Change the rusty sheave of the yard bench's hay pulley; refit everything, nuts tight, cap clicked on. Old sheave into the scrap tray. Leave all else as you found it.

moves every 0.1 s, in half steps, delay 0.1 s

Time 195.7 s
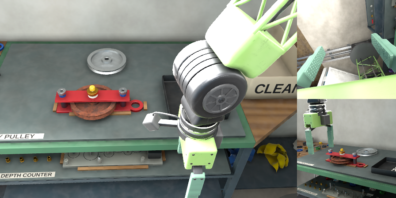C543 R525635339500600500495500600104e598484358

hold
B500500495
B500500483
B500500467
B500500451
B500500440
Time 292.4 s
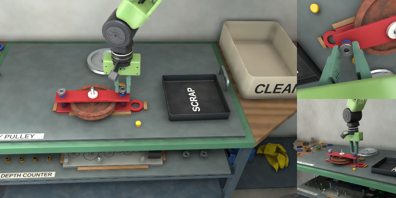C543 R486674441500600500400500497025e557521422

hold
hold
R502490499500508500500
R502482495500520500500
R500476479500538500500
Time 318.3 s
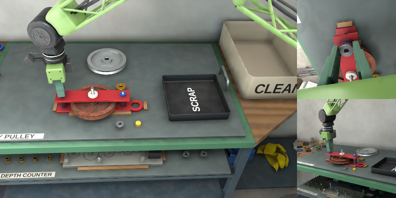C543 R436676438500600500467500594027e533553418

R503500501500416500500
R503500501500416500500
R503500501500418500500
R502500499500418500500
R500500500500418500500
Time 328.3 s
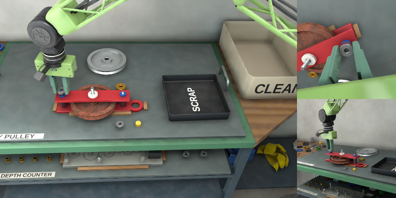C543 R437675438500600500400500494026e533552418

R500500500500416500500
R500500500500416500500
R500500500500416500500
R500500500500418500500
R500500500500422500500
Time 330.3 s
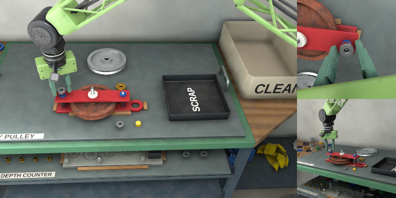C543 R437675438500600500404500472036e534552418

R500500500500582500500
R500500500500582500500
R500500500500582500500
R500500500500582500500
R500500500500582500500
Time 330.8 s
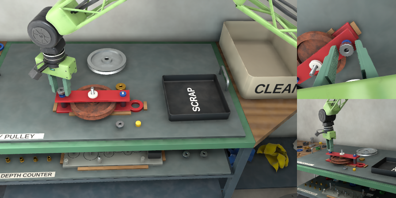C543 R437675438500600500412500547036e534552418

R500500500498582501500
R500500500498582501500
R500500500500582500500
R500500500499584498500
R500500500499584498500
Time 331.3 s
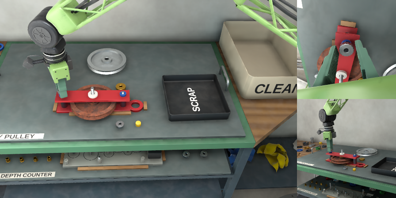C543 R437675438500600500470500595036e534552418

R501500502500584500500
R500500500500582500500
R500500500500582500500
R500500500500584500500
R500500500500584500500
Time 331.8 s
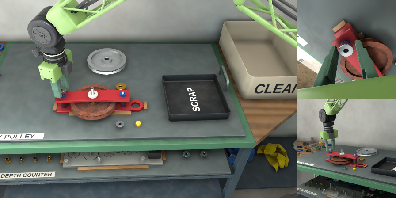C543 R437675438500600500546500589036e534552418

R500500500500582500500
R500500500500582500500
R500500500500584500500
R500500500500584500500
R500500500500582500500
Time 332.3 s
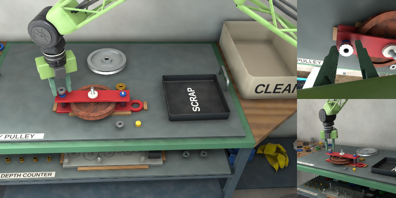C543 R437675438500600500595500531036e534552418

R500498500500582500500
R500500500500582500500
R500502500500582500500
R500500500500582500500
R500500500500582500500
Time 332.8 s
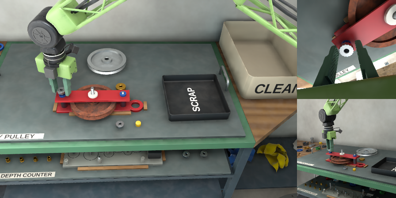C543 R437675438500600500590500456036e534552418

R500500500500582500500
R500500500500584500500
R500500500500584500500
R500500500500582500500
R500500500500580500500
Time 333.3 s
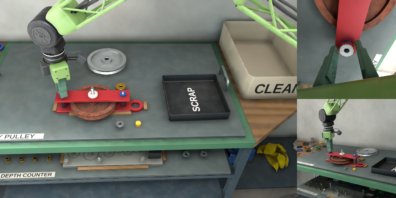C543 R437675438500600500533500405036e534552418

R500500500500556500500
hold
R500500500500504500500
R500500500500500500464
hold
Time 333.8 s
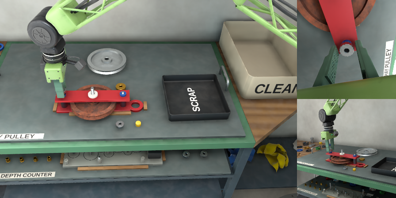C543 R437675438500600500508500400035e534552418

hold
hold
hold
hold
R500498500500498500500
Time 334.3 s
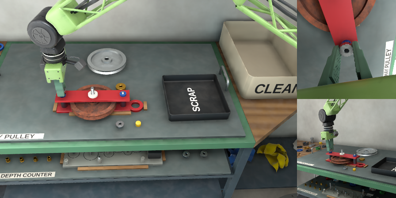C543 R437675438500600500508500400025e533552418

R500498500500472500500
R500498500500440500500
R500498500500424500500
R500498500500420500500
R500498500500420500500
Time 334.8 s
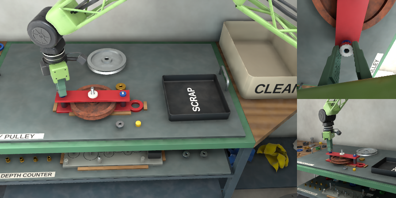C543 R437675438500600500557500418025e533552418

R500498500500420500500
R500498500500420500500
R500498500500418500500
R500498500500418500500
R500498500500420500500
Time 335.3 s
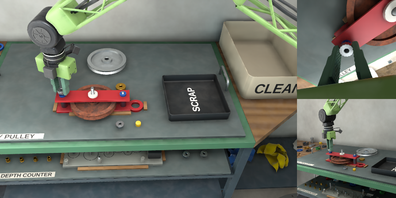C543 R437675438500600500598500479025e534552418

R500498500500420500500
R500498500500420500500
R500498500500418500500
R500498500500418500500
R500498500500420500500
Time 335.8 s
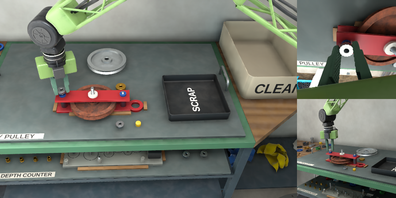C543 R436675438500600500585500552025e534552418

R500498500500420500500
R500498500500420500500
R500498500500420500500
R500498500500418500500
R500498500500418500500
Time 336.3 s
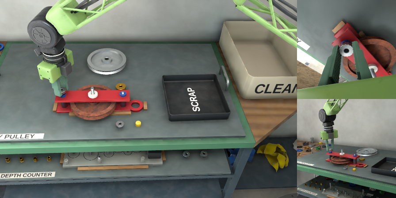C543 R436675438500600500526500596025e534552418

R500498500500420500500
R500498500500420500500
R500498500500418500500
R500496500500418500500
R500496500500420500500
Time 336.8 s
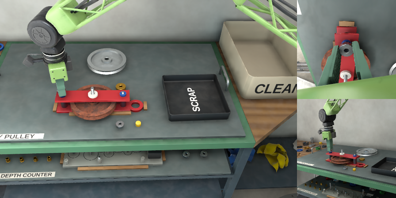C543 R436675438500600500453500588025e534552418

R500496500500420500500
R502500499500420500500
R500502500500420500500
R500500500500420500500
R500500500500418500500
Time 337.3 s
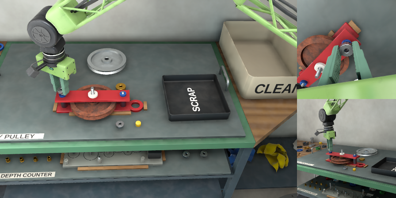C543 R436675438500600500405500532025e534552418

R500500500500418500500
R500496500500440500500
R500494500500474500500
R500494500
hold
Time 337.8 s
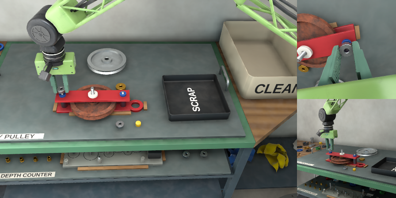C543 R436674438500600500401500490025e534552418

hold
R501490497500510500500
R502482495500522500500
R505476479500538500500
R505478463500552500500
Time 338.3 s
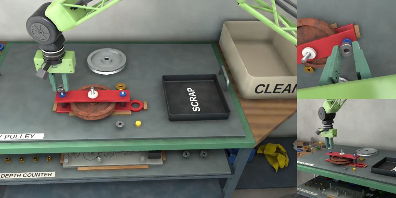C543 R437671436500600500400500506025e535549416

R508486448500564500500
R510498442500570500500
R508516443500572500500
R507530449500574500500
R506550456500576500500
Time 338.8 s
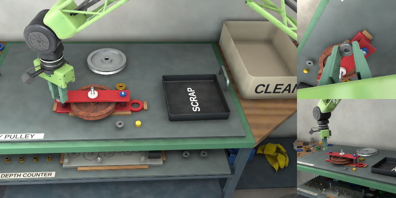C543 R439672422500600500424500565025e535546408

R506560465500576500500
R504566478498574501500
R502564487498572501500
R501550493500570500500
R501536497500564500500
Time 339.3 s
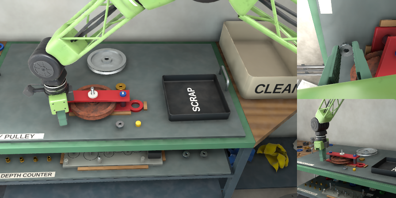C543 R440688416500600500483500599025e531554405

R500524500500552500500
R498516501500538500500
R500508500500520500500
R500506500500506500512
hold
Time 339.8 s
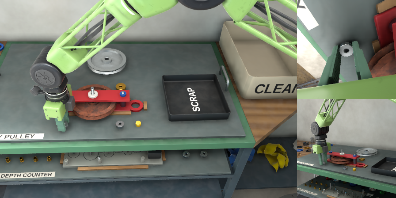C543 R440693416500600500512500599025e529556405

R500500500500500500500
hold
hold
hold
R500486500
R500470500
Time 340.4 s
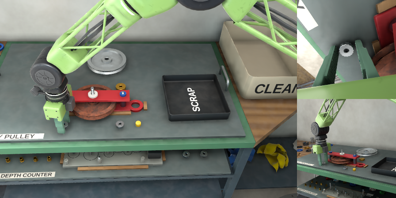C543 R440693416500600500512500599037e530556405

R502448499500498500500
R504434503500496500500
R512418514500494500500
R522408524500492500522
R538412541500490500500
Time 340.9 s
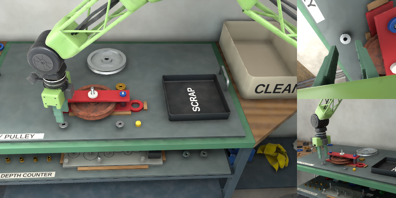C543 R442675418500600500509500600037e537543406

R550428555500488500500
R559452568499488498500
R565474570499490498500
R557502565500490500500
R547522550500490500500
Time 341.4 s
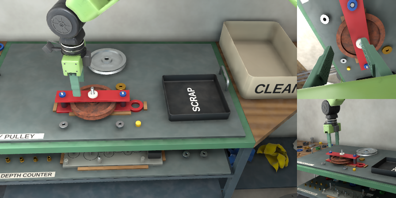C543 R456661434500600500499500600059e548529416

R527544529
R511554512502496499500
R502558504
R500556500
R500540500
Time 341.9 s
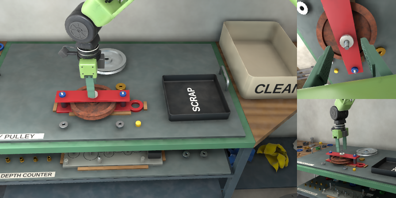C543 R461674440500600500494500600059e545535420

R500526500
R500514500
R500508500
hold
hold
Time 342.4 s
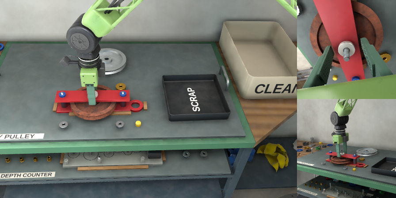C543 R461680440500600500494500600059e543537420

hold
R500500500500500500460
R500500500500500500460
R500500500500500500460
R500498500500500500490
R500500500500500500490
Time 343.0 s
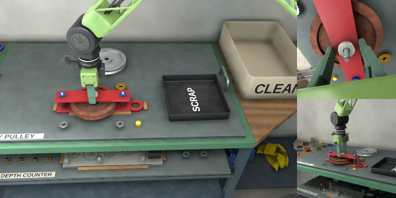C543 R461680440500600500494500600050e543537420

R500500500500500500490
hold
hold
R500488500
R500476500
R500464500
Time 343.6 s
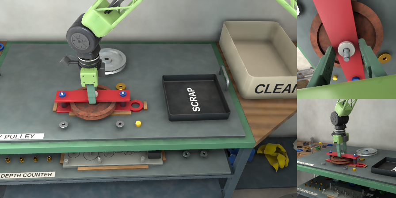C543 R461678440500600500494500600050e544536420

R500462500
R500458500
R500458500
R501460502
R497466504
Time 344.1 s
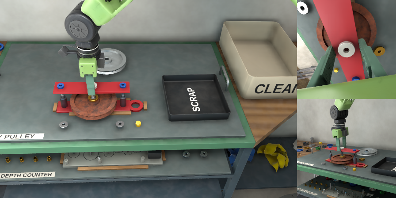C543 R462668440500600500494500600050e548531419

R487466514
R474466528
R457468546
R443474558
R433486570
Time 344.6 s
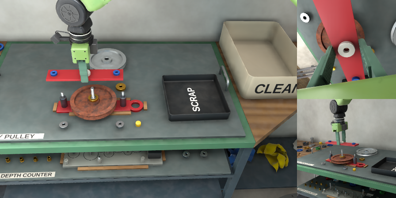C543 R453661449500600500494500600050e546535424

R430498573
R435518569
R441534559
R452552551
R461564541
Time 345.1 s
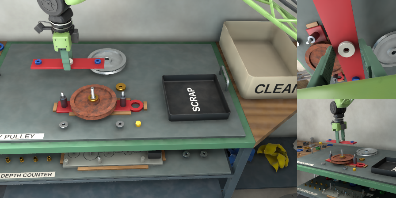C543 R436668467500600500494500600050e536556434

R472576528
R481582519
R490574510
R496556505
R500534500
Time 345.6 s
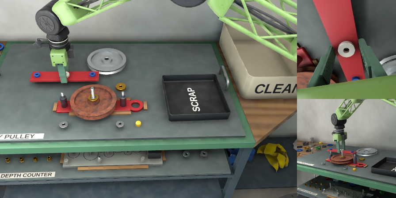C543 R431688472500600500494500600050e529573438

R502520499
R502510499
R500508500500500500510
R500502500500500500508
hold
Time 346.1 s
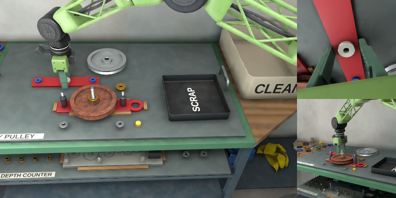C543 R431692472500600500494500600059e529576439

hold
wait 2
R500488500
R502472499
R504450495500502500500
R510440490500506500500
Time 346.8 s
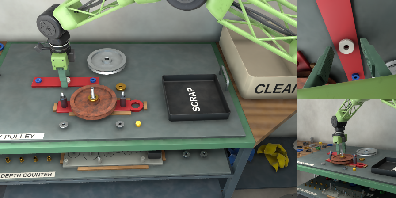C543 R432686471500600500494500600058e530572438

R524434473500510500500
R542430455500512500485
R555434441499514498500
R563444435499516498500
R567456430500516500500
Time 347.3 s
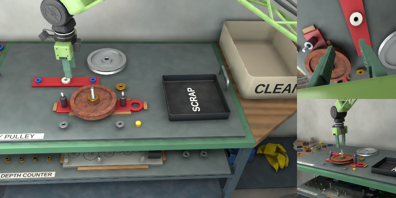C543 R443670459500600500507500600043e539548430

R569464429500516500500
R567476430499516498500
R563490435499514498500
R546504450499512498500
R529522469499512498500
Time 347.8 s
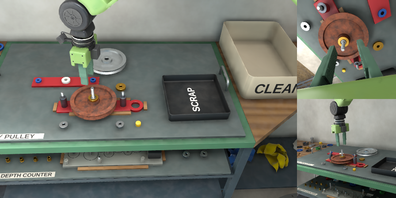C543 R460664442499600500520500598043e548530420

R513546486
R504560495
R500562500
R500556500
R500538500
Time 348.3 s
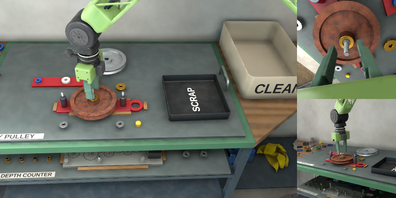C543 R462679440500600500523500597043e544537420

R498524501
R500512500
R500506500
R500504500
hold
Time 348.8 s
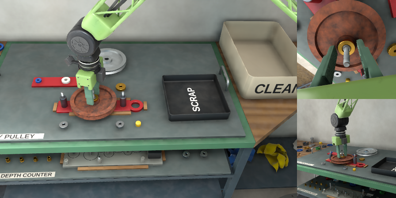C543 R461682440500600500523500597043e542539420

hold
hold
R500500500500502500460
R500500500500502500460
R500500500500500500460
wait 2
